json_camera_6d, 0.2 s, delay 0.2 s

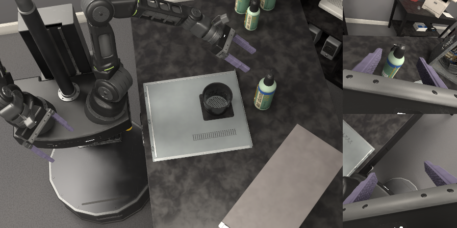R -372 99 1527, 54 56 63, -46 82 -33, 110. L 281 -199 1668, 82 52 25, -34 78 -52, 82. Camera 1683, -4 -44 -90
{"right": {"position": [-0.372, 0.099, 1.527], "rotation": [0.703, 0.110, -0.703, -0.460, 0.823, -0.332], "gripper": 0.110}, "left": {"position": [0.281, -0.199, 1.668], "rotation": [0.470, -0.341, -0.814, -0.335, 0.785, -0.522], "gripper": 0.082}}

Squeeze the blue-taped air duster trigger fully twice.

{"done": true}
